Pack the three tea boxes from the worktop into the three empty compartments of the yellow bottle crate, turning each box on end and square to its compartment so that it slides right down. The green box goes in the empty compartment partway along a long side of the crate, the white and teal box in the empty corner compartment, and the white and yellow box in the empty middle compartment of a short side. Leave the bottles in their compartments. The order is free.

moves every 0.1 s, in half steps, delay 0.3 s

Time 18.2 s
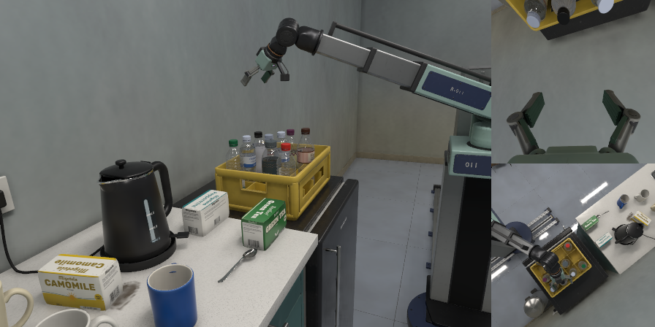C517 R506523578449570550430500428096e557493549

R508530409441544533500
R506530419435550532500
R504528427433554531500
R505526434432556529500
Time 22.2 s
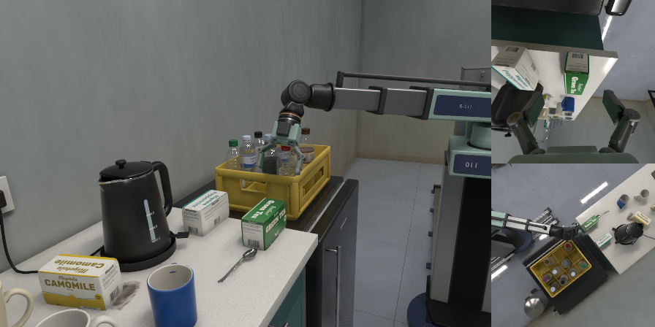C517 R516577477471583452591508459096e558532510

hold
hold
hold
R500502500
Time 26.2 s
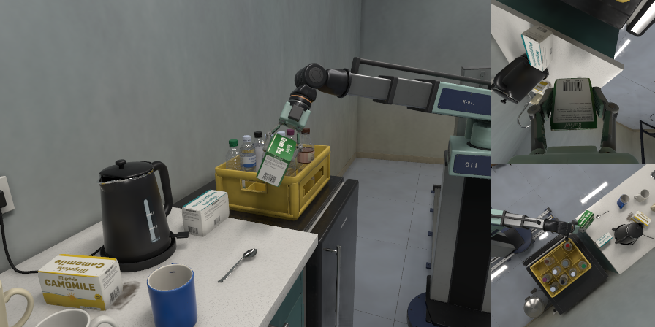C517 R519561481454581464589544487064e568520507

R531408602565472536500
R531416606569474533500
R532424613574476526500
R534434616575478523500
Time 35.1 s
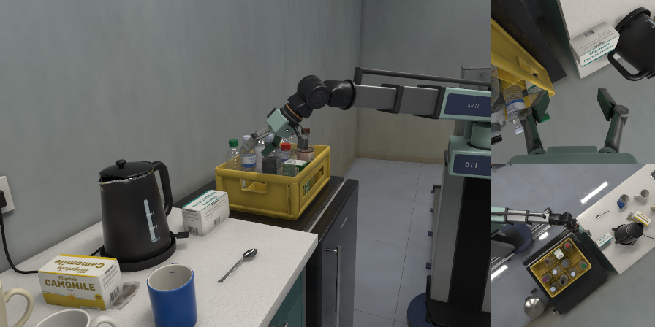C517 R502565493431571514445460427081e565529493

hold
hold
B502500500
B509500500
B519500500
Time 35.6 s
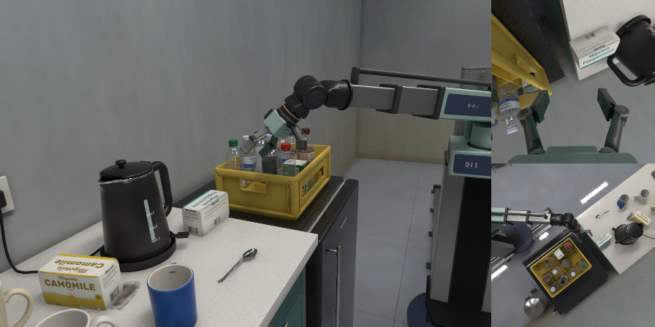C517 R501566493431572513447463424081e564529493

B529500500
B538500500
B545499500
B552499500
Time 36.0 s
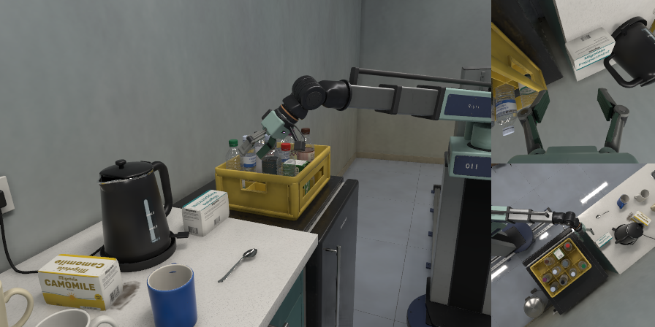C517 R499565488431572513447463424081e562529490

B558500500
B563500499
B565500499
B567500500
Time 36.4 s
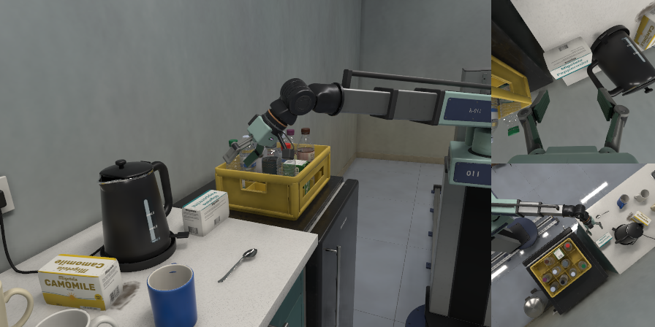C517 R489565469431572513447463424081e553529473

B567499500
B566499500
B563500500
B559500500
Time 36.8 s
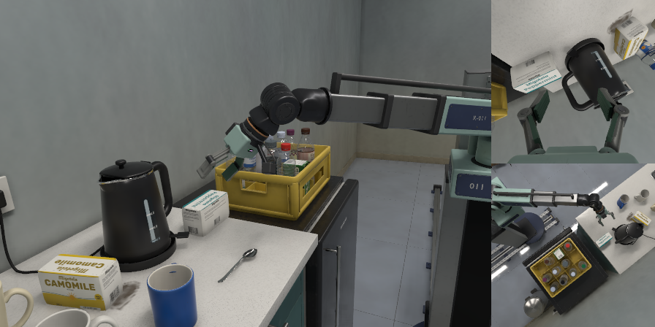C517 R475565444431572513447463424081e539529447

B553500500
B547500500
B539500500
B530500499
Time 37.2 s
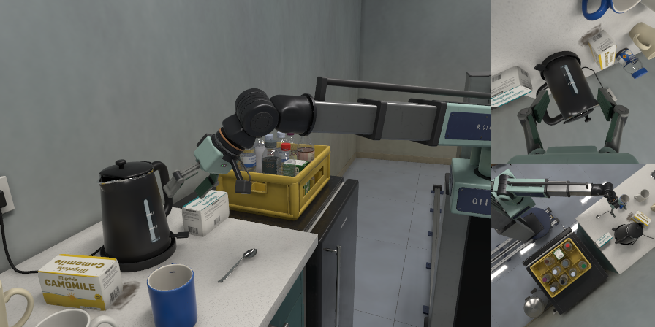C517 R462566419432572513447463424081e526529422

B521500499
B512500500
hold
hold
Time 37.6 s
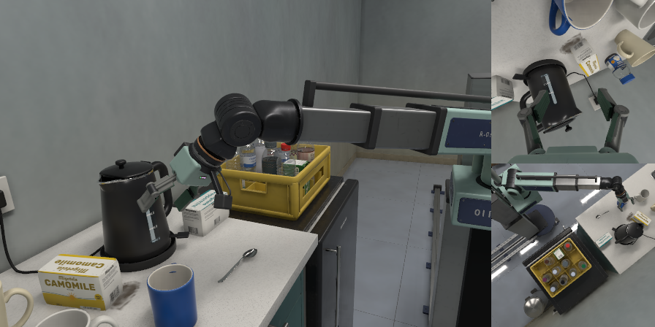C517 R455566406432572513446463424081e517529407

hold
hold
hold
hold
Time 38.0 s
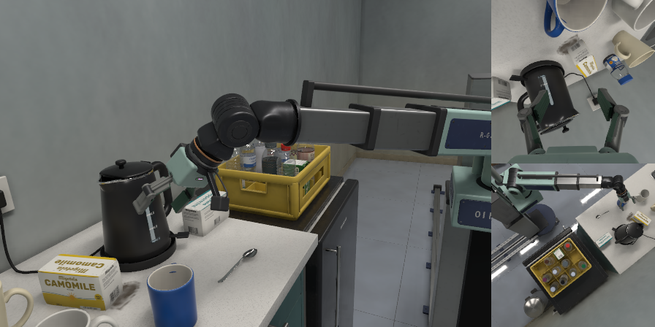C517 R454565404431572513446463424081e516529404

R491504496506492496500
R480508491514482493500
R462514483525470487500
R444520477533460484500
R429530473537454481500
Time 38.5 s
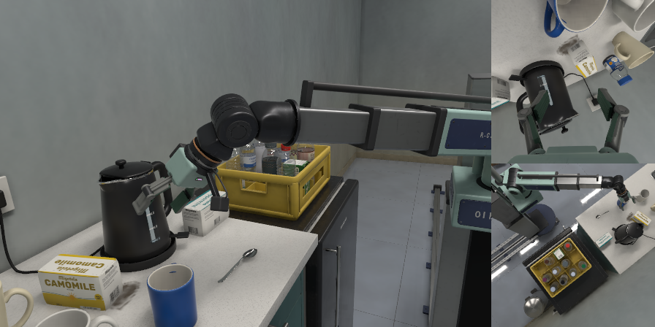C517 R453566404432572513448464422081e516529404

R419542470536452479500
R425554477529460480500
R435562484522470481500
R454560495515482487500
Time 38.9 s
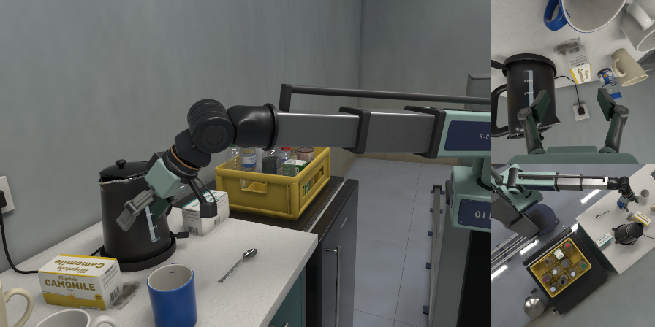C517 R444569400436576512464484408081e506530401

R470550499509492491500
R484534502
hold
hold
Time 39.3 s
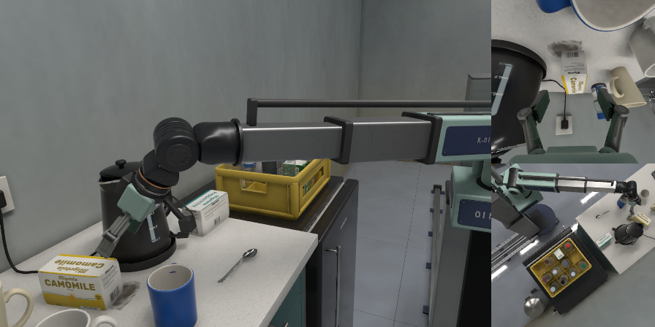C517 R434579398441580511479498402081e492535399

hold
hold
R492516499500500500514
R480536500
R471564502
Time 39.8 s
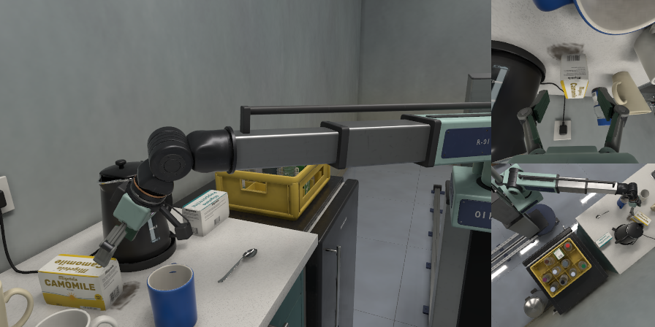C517 R433582398443581512479500402081e489538398

R465582504500502500500
R467588505
R470582504
R477566503
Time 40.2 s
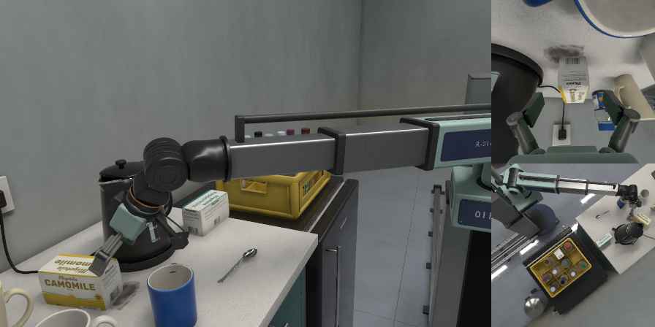C517 R430588398443581512479500402095e487542398

R483548503
R490532502
R493520501
R496512500
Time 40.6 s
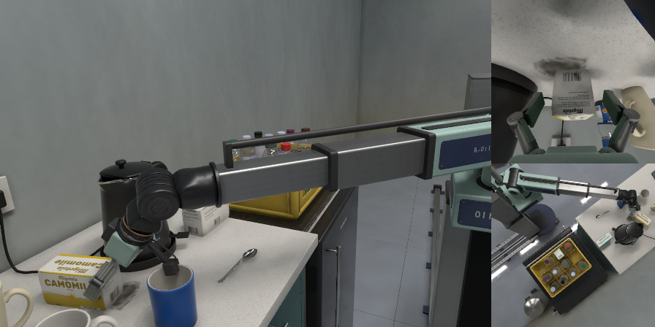C517 R425601399443581513478500402095e482554398

hold
hold
hold
R500500500500500500465
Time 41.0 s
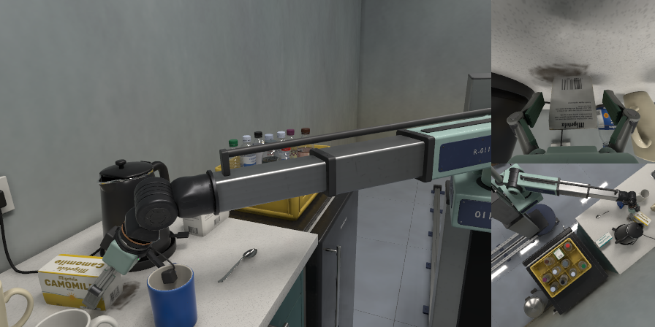C517 R424604399443581513478500402095e480558399

hold
hold
hold
hold
hold
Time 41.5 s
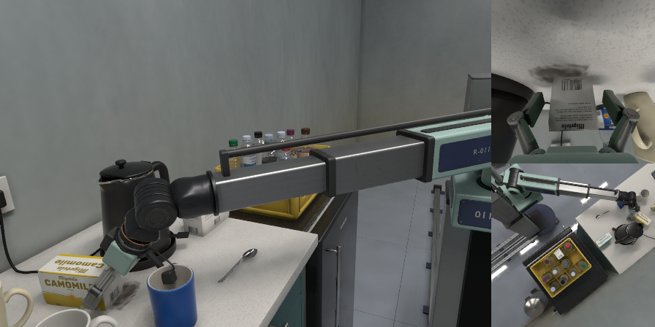C517 R424605399443581513478500402090e480558399

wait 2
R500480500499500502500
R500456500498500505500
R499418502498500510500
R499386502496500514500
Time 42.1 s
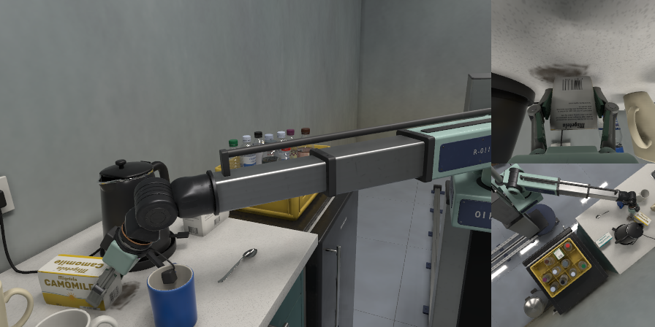C517 R424604399443581513478500402064e480558399

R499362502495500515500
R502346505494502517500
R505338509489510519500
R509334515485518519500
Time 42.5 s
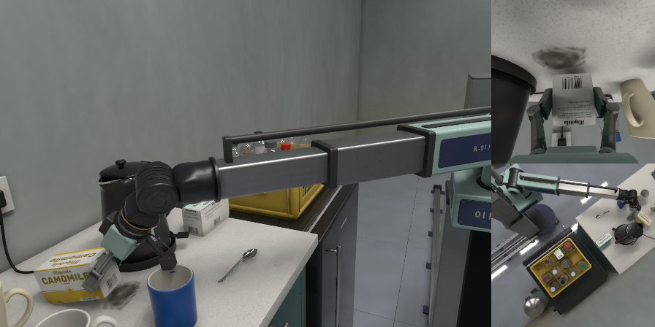C517 R424594399439579512478498402066e482550399

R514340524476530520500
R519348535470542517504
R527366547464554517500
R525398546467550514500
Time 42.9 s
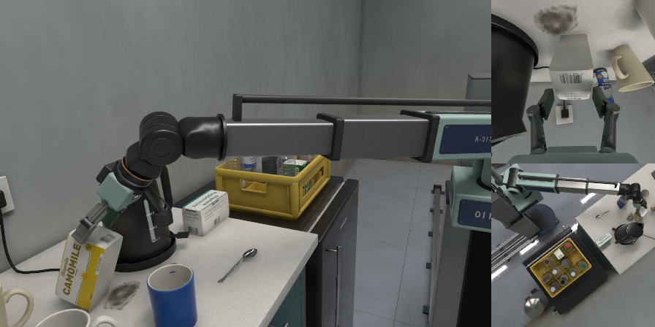C517 R424569400432573510475490404066e486530401

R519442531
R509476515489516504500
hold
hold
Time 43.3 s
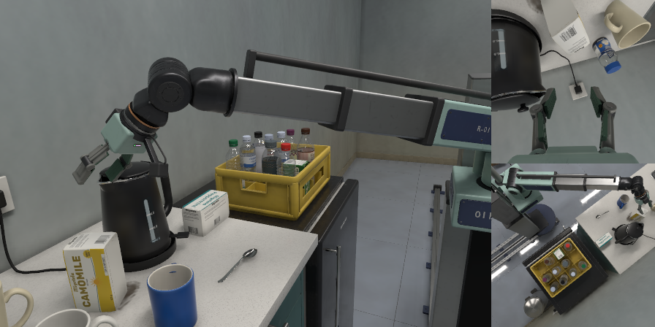C517 R428546406429569515453470417060e491513404

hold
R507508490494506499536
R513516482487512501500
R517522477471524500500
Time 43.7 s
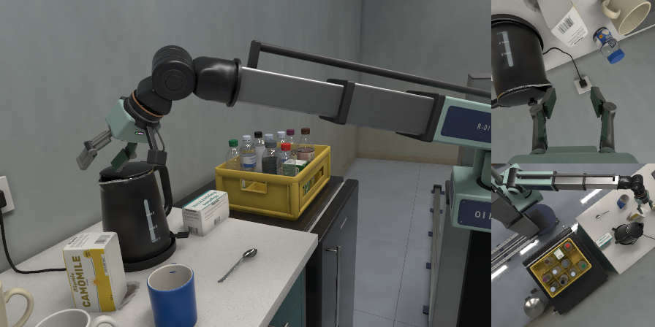C517 R429543408429568517448466422060e493510405

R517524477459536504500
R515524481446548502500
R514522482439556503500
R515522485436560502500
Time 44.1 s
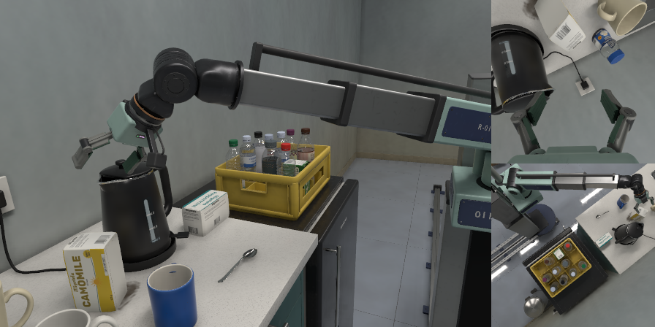C517 R431545406430570516444461427096e494511403

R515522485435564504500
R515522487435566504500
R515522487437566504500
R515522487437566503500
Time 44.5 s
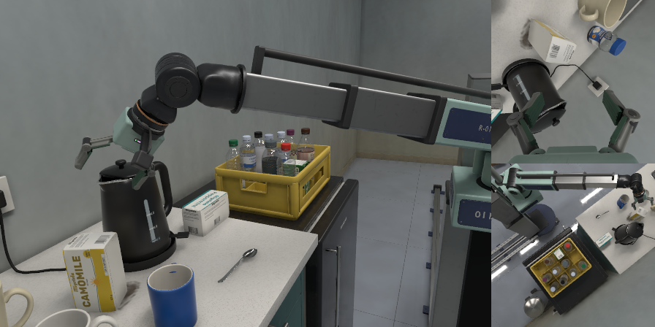C517 R433549403433573513429441462096e494513402

R515522487437568503500
R515522487437568503500
R514522489439568503500
R514522489438568505500
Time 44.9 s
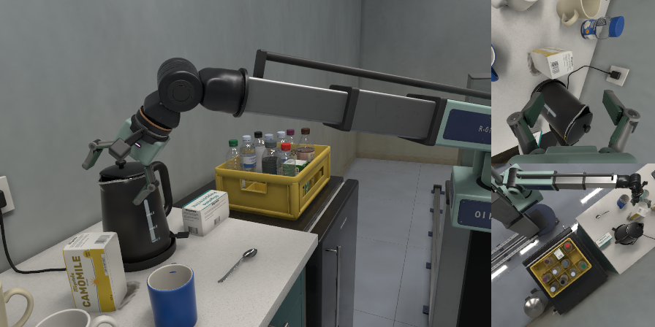C517 R435552401436576510425435512096e495514402

R512524488438570505500
R511524490438570505500
R509524491441570504500
R506526492443566505500
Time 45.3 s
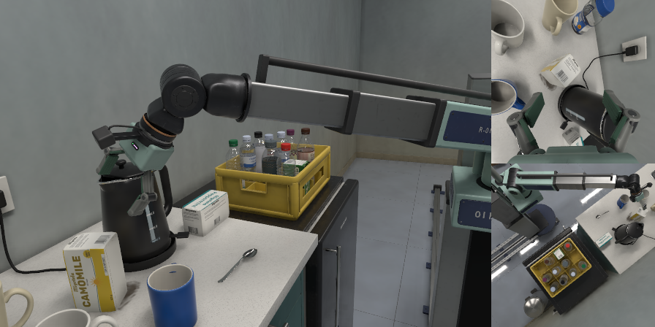C517 R438556399438578508440446560096e496517402

R501526492446562504500
R496526494452554505500
R491524496459546504500
R486526498470536504500
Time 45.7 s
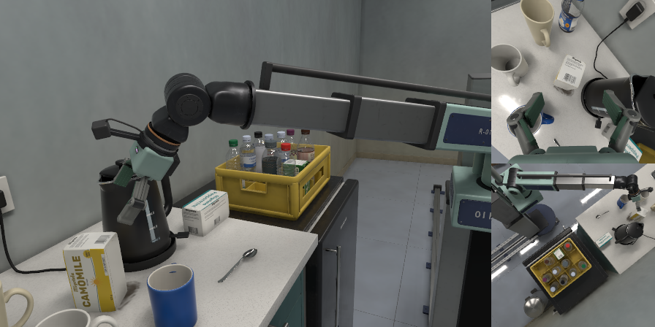C517 R439560397438578505472471591096e498520402

R483524499479526504500
R487518501
hold
hold
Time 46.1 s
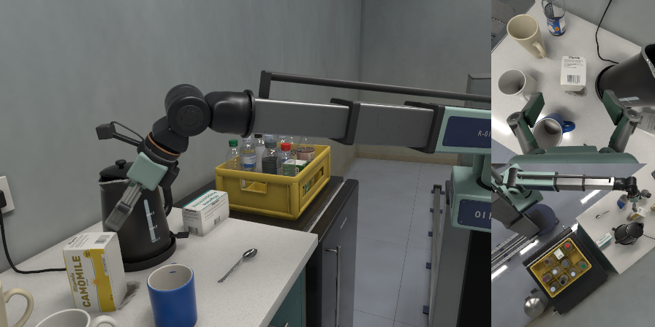C517 R438564397438578504499494600096e497524402

hold
hold
R488516501
R474532504
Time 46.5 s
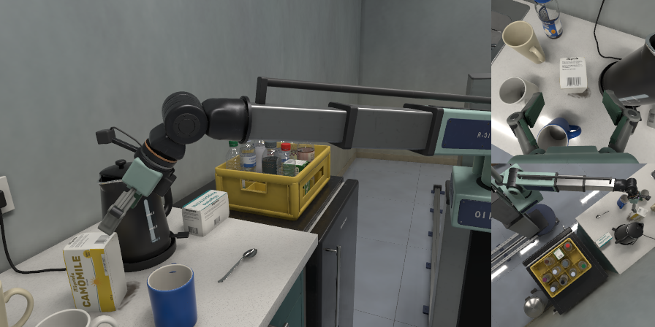C517 R436566397437577504505500600096e496526402

R456554505498498499500
R444566503
R444570503
R446566504
R457552503
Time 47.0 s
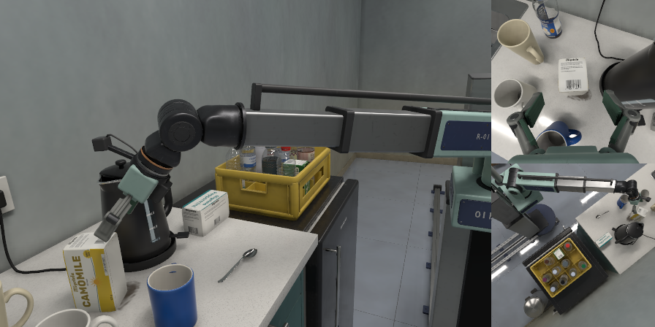C517 R433570397437578503505500600096e493530402

R469538501
R480524500
R488516501
R493510501
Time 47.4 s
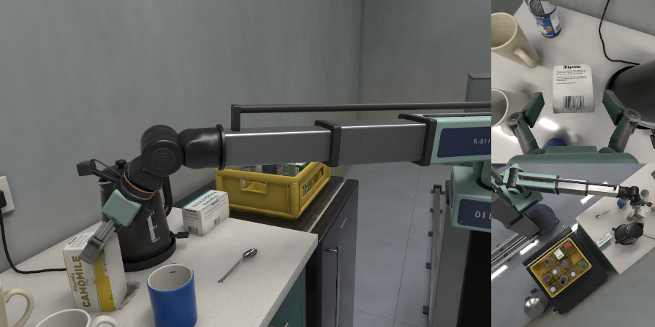C517 R424581398437578502504500600096e484539403

hold
hold
hold
R500500500500500500464
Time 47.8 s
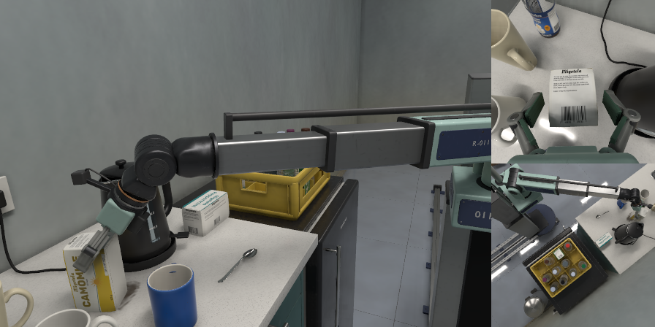C517 R422584398437578502504500600096e481542403

hold
hold
hold
hold
hold
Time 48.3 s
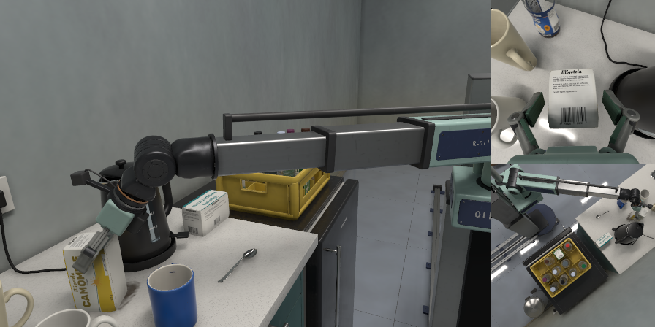C517 R422584398437578502504500600089e481542403

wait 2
R500482500499500502500
R498458499498500504500
R500422500498500510500
R500392500497500512500
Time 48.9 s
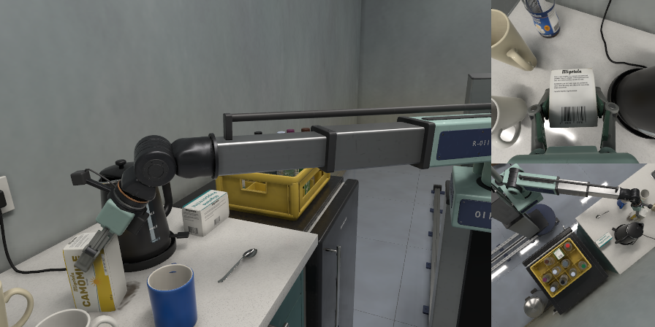C517 R422584398437578503504500600064e481542403

R501366503497500516500
R503350508496502518500
R509340515494504517500
R515338524494506517500
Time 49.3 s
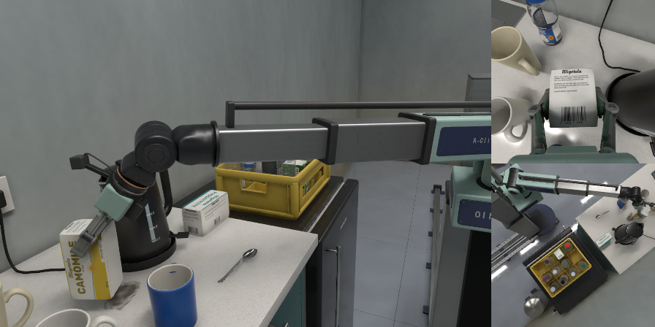C517 R421575398434575502504501600064e483534403

R526344540493512515500
R536354558492518512500
R548370579490526508500
R560388597488532503500
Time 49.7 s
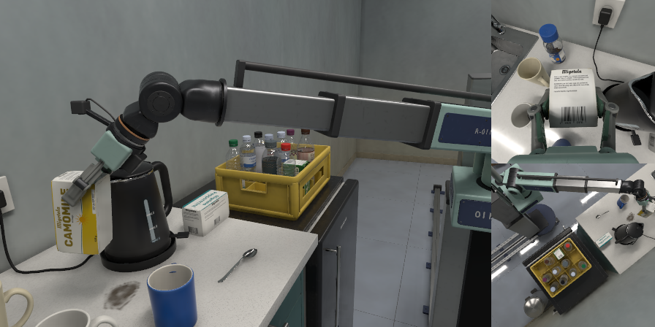C517 R422550400428569501506505600064e487516405

R568408612487540499500
R575426621486544496500
R580446626486548496500
R583460632487552494500
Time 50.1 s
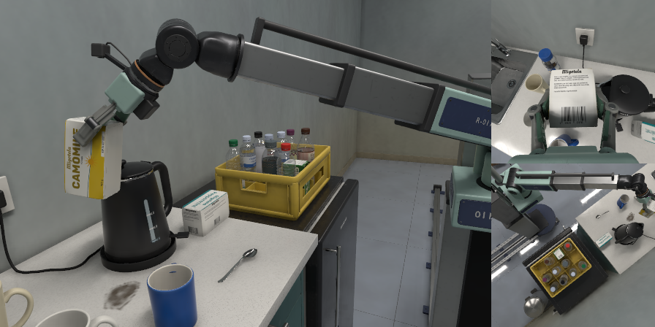C517 R429528411425566507518510598064e495498413

R585472632487554494500
R584484634488556492500
R584494634488556492500
R584502634488558492500
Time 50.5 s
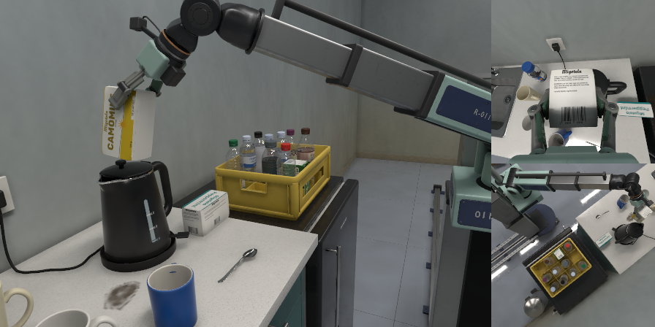C517 R442517431430568520542517589064e505488423

R584510634490558493500
R584516634491560491500
R585524632493562492500
R582530629493562492500
